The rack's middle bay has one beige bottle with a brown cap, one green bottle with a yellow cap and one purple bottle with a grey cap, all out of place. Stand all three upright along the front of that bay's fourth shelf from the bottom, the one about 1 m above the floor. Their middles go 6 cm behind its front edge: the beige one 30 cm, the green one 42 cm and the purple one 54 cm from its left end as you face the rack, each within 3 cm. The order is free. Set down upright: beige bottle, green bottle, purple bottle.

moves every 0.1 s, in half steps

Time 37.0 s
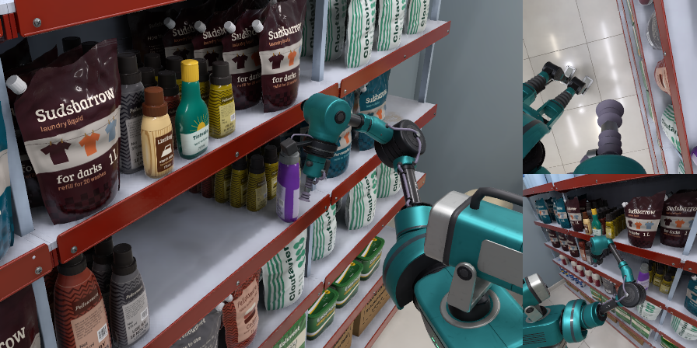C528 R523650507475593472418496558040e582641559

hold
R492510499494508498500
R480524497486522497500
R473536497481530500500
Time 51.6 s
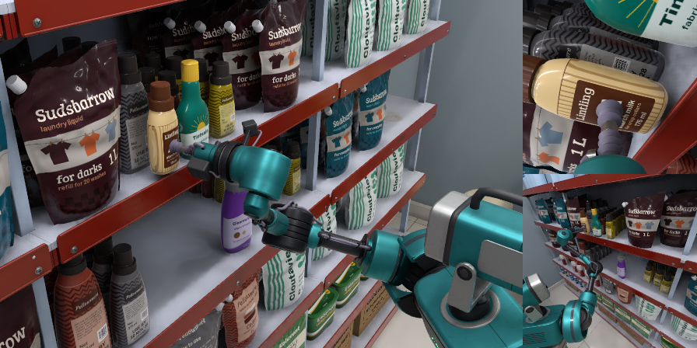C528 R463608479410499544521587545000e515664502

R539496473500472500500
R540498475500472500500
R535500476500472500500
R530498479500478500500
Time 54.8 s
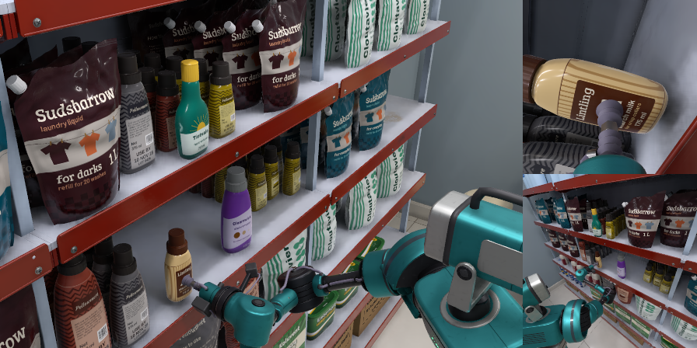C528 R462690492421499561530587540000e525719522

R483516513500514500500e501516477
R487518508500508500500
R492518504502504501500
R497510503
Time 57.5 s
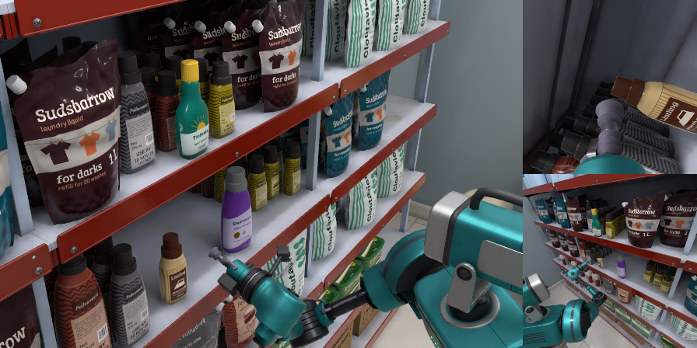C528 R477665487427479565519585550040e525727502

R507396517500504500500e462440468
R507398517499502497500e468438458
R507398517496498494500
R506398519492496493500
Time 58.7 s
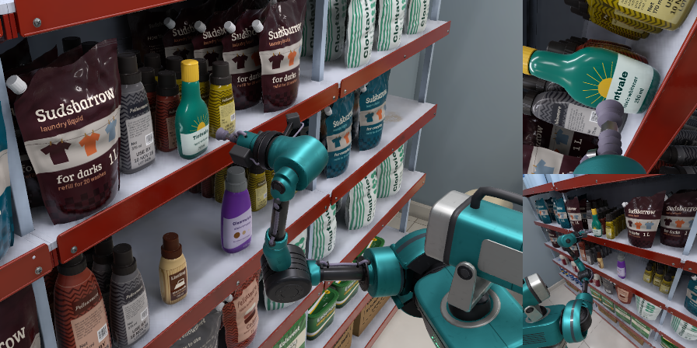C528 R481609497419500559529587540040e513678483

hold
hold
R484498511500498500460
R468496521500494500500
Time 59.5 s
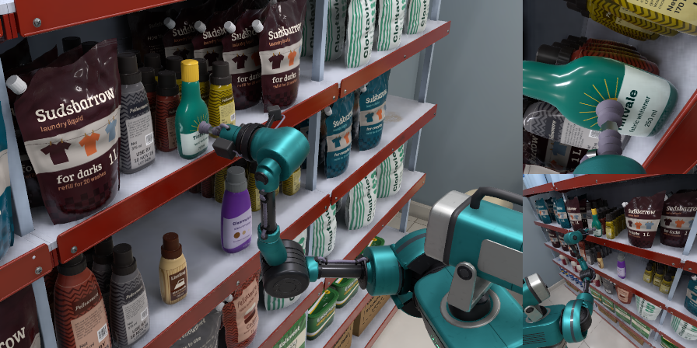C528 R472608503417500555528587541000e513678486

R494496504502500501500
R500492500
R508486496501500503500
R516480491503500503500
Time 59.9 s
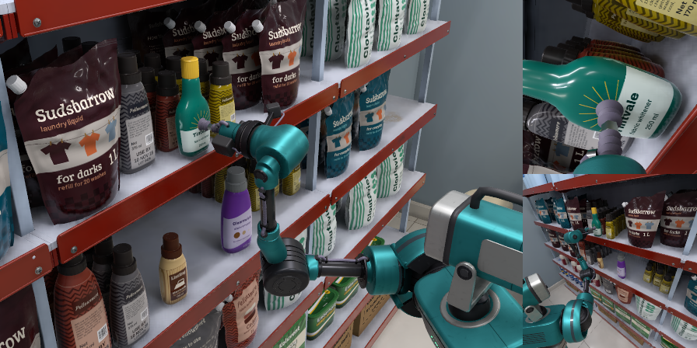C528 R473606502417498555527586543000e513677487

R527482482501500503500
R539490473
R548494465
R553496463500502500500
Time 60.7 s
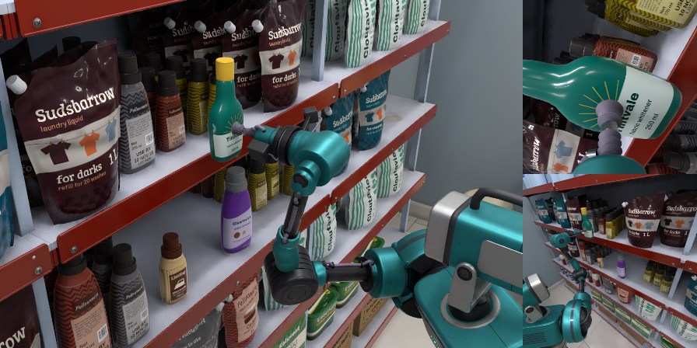C528 R488604491417498556526587542000e515674476

hold
hold
R501522503e501528485
R506550508e499554483
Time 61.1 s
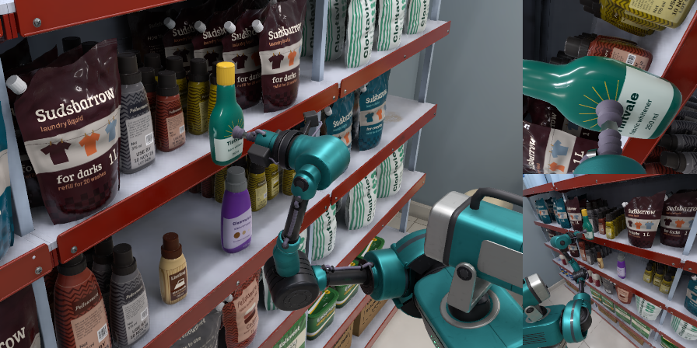C528 R489608492417498556526587543000e515676475

R507574511e497574497
R508588513500502500500e504590493
R510598514e513600485
R510600514e518602496
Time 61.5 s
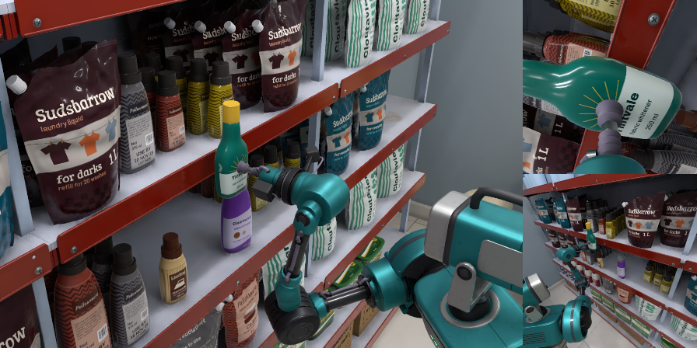C528 R491628495417497556526587543000e517696473

R511602516
R511602518
R509602516
R510602514
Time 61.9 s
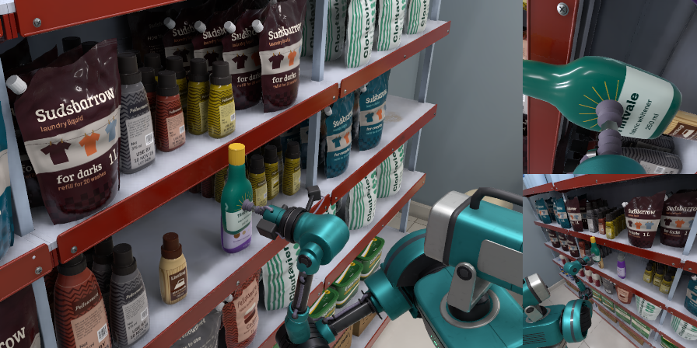C528 R493651498417497556526587543000e523719476

R509602516
R504600520
R491598527
R478592533
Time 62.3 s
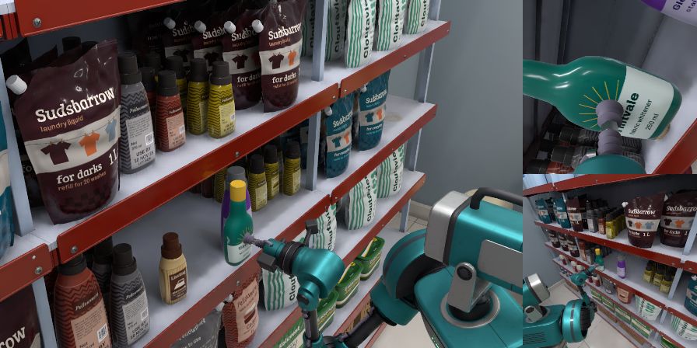C528 R493673504417497556526587543000e539741485

R463578540500502500500
R451562547
R445544545
R447530539
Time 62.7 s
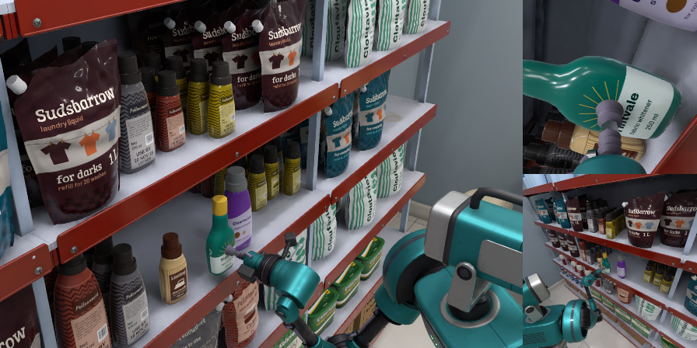C528 R482686513418497557526587542000e549750496

R456522531
R466520525
R480520514
R492518506
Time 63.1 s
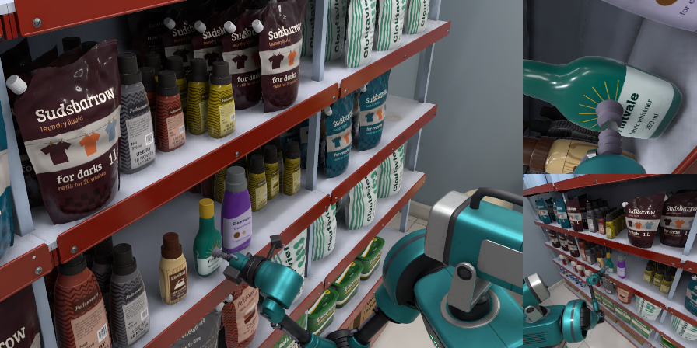C528 R475691518418497557527587542000e550750501

hold
R500502500
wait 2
R500502500501500498530
hold
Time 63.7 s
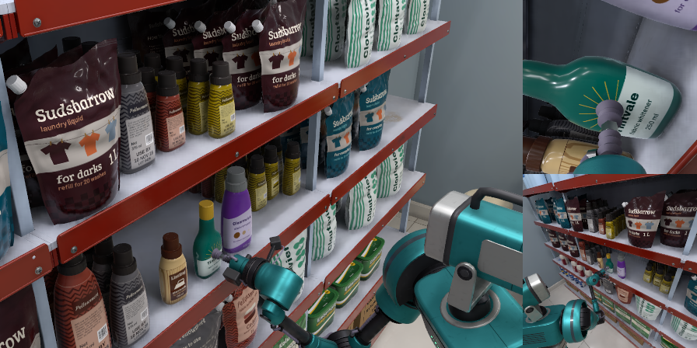C528 R475691518418497557526587543000e551751501

R501502498
hold
hold
hold
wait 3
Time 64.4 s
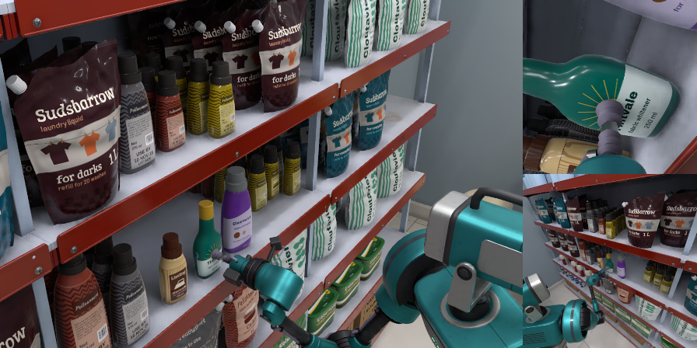C528 R475692518418497557527586543040e551751501

hold
hold
R518500489
R538500475498500499500
R555500462
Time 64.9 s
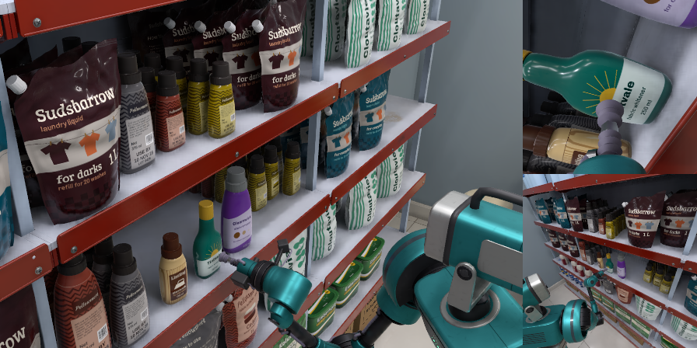C528 R481692514418498557527587542040e553752499

R563500456499500497500
R555500462499500497500
R541500472
R522500484
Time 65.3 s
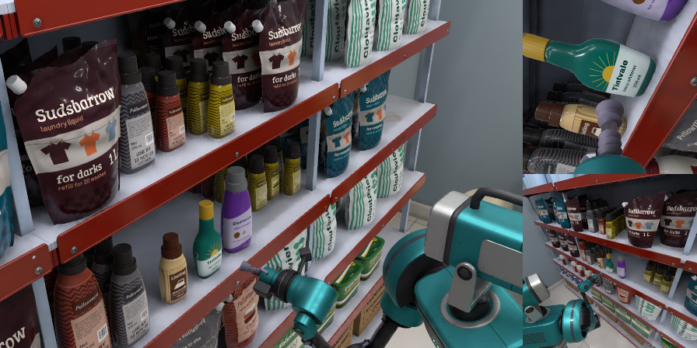C528 R492692506418499557528587542040e559754493

hold
hold
hold
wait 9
R500500500498500499500
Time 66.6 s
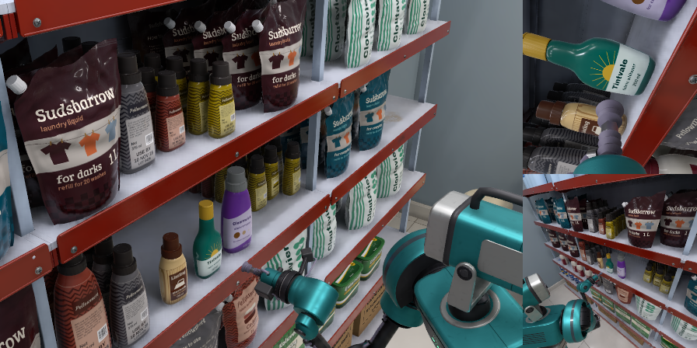C528 R492692506418499557528587541040e559755493

hold
hold
hold
hold
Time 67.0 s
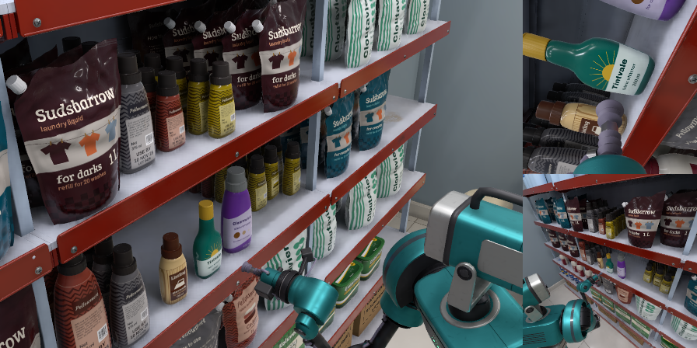C528 R492692506418500557528587541040e559754492

done
